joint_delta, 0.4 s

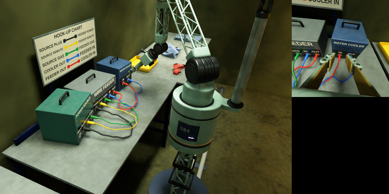R joints 134 46 137 -38 -46 -3, -351 -605 210, -5 -69 -72, -100 8 0, 48. Torso joints 333. Base. Camera 1149 157 1006, -78 -33 -53, -41 91 4

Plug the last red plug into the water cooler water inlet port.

done
